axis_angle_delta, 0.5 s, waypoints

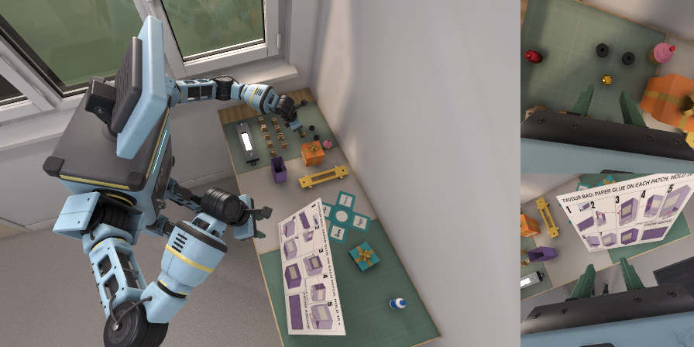R 485 -215 373, 39 6 -92, 19 -98 2, 45. L 611 394 78, 35 16 -92, 41 -91 0, 47. Base. Camera 552 -455 1142, -9 48 -87, 99 8 -6

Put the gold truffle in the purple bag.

right position: 0.1 0.0 0.0
left position: 2.0 0.9 -5.6; rotation: 0.14 0.93 -0.33 0.2
base: 0.0 0.0 0.0
